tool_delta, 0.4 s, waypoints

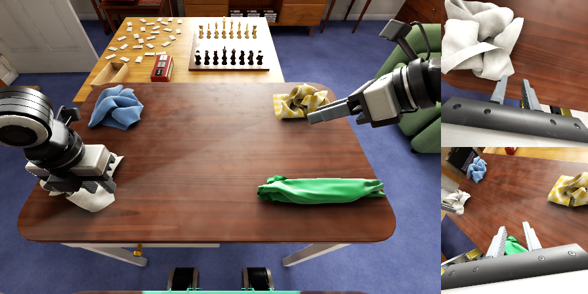R 195 281 282, -57 74 34, 71 24 66, 34. L -251 393 179, 0 100 0, 100 0 0, 29. Base. Head 0 54. Camera 1260, 0 81 58, 100 0 0

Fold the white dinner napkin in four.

R500500500500500500500 L498490554500500524500 B500500500
